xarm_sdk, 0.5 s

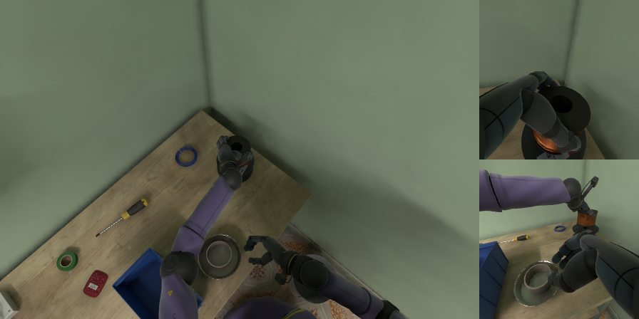R 397 95 166, -10 70 -71, 99 14 0, 18, tips 17 23 106, 26 57 106, 7 57 106. L 766 112 156, 48 -52 -71, -73 -68 0, 83, tips 16 10 103, 26 -100 100, 7 -100 100. Camera 270 166 1049, 45 -6 -89, -7 -100 3
right.set_servo_cartesian([397.2, 95.3, 166.5, -180.0, -44.9, 97.9])
right.set_gripper_position(186)
right.move_thumb(16.9, 23.5, 105.5)
right.move_index(26.3, 57.2, 106.3)
right.move_middle(7.2, 57.2, 106.3)
left.set_servo_cartesian([765.7, 112.5, 156.5, 179.7, -45.0, -47.0])
left.set_gripper_position(850)
left.move_thumb(16.4, 10.4, 103.1)
left.move_index(26.3, -99.8, 100.5)
left.move_middle(7.2, -99.8, 100.5)

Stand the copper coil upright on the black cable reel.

right.set_servo_cartesian([396.9, 95.4, 166.6, -180.0, -44.9, 97.9])
right.set_gripper_position(187)
right.move_thumb(16.8, 23.6, 105.5)
right.move_index(26.3, 57.5, 106.2)
right.move_middle(7.2, 57.7, 106.2)
left.set_servo_cartesian([761.0, 119.7, 138.3, 179.8, -45.0, -47.1])
left.set_gripper_position(818)
left.move_thumb(20.0, -9.7, 107.0)
left.move_index(26.3, -81.1, 103.3)
left.move_middle(7.2, -93.0, 102.2)
